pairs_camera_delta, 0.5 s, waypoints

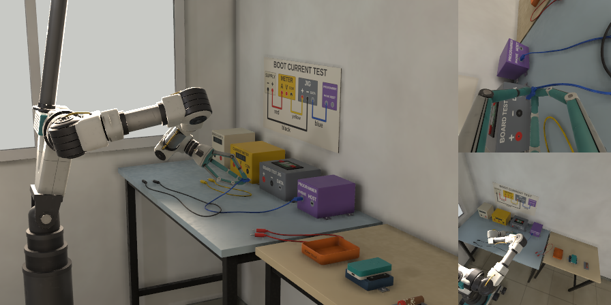R 48 100 2325, 83 53 -18, -40 78 48, 2, tips 0 -14 197, 3 2 199, -3 2 199. Base. Camera 695, 0 -97 -22

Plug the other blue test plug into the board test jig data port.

position x=+54 y=+20 z=-1 rotation rx=-10.1 ry=+14.9 rz=-7.8 grip=+66 thumb thumb_x=+0 thumb_y=+34 thumb_z=-16 index index_x=-47 index_y=-27 index_z=-34 middle middle_x=+47 middle_y=-28 middle_z=-34 | base forward=+0 left=+0 turn_left=+0.0
